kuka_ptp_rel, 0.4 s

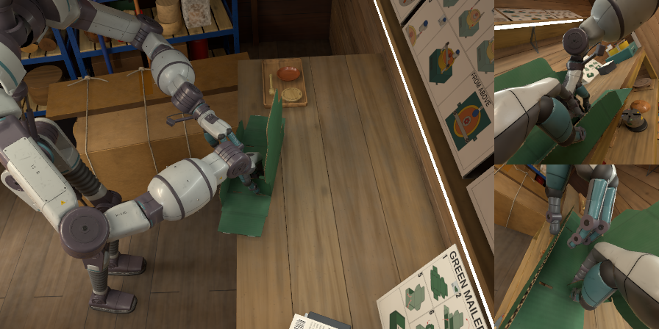R joints 58 38 -64 91 67 -51 -36, 709 -92 26, 22 -8 -97, 28 96 -2, 0, tips 18 40 152, 27 58 152, 10 55 72. L joints 44 41 -65 114 7 -34 47, 618 -27 84, 39 -32 -87, -68 54 -50, 32, tips 23 -32 154, 30 -84 155, 6 -84 154. Torso joints 558. Base. Camera 826 -1171 1278, -9 68 -73, 100 8 -5

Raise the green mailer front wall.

R: PTP_REL {A1 -0.02, A2 0.07, A3 0.03, A4 0.10, A5 0.01, A6 0.02, A7 0.01}
L: PTP_REL {A1 -5.28, A2 -3.50, A3 4.24, A4 1.28, A5 -8.83, A6 -6.45, A7 3.83}
L: GRIP(26.8)
L: SET_thumb({thumb_x -0.5, thumb_y -0.5, thumb_z -1.1})
